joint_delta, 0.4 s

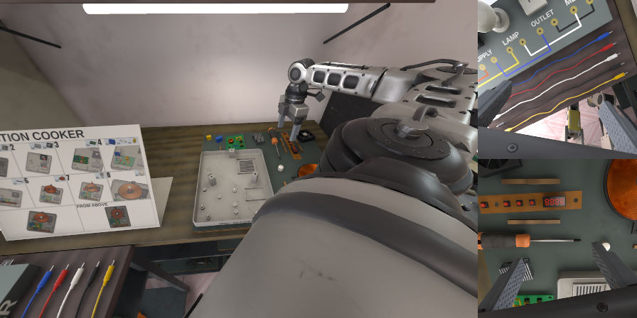R joints 89 107 -94 97 90 -85 -65, 260 -581 927, 0 1 -100, -82 57 1, 84. L joints -29 130 34 106 123 -80 35, 403 295 1081, 0 0 -100, 0 -100 0, 110. Torso joints 409. Base. Head -52 45. Camera 90 -64 1285, 44 -56 -71, -79 -62 0

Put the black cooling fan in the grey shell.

R477442463214545550256500 L498500500501499501501500 T501 B500500500
